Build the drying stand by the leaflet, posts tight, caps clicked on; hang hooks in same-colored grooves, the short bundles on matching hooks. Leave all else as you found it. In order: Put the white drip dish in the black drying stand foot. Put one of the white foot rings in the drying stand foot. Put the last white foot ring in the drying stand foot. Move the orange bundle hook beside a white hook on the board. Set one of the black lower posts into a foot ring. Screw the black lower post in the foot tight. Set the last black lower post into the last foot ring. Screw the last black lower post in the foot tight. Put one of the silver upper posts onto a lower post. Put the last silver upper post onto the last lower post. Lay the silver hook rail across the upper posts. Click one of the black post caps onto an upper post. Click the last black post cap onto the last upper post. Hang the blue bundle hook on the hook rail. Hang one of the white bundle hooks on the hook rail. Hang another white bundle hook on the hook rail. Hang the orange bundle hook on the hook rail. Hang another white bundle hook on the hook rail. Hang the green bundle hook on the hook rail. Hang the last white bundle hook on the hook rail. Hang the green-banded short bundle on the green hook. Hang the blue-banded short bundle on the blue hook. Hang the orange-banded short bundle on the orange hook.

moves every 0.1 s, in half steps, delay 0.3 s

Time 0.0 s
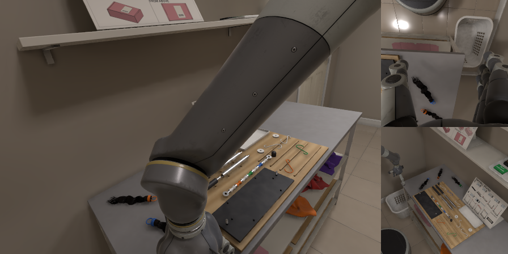C524 R492609305500600500426500433152t500408676i530590678m500590678r470590678e563471296

hold
R500496500
R500488500e500488500
R500478500e498476502
R500468500e498466502
R500458500e502460500
R502448500e506456497
R502450502e506456497
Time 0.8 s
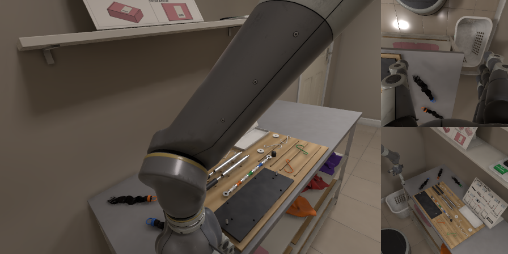C524 R492603305500600500426500433152t500408676i530590678m500590678r470590678e563467296

R500458500e502460498
R500464500e498462500
R500462500e498460502
R500460500e498460502
R500458500e500460500
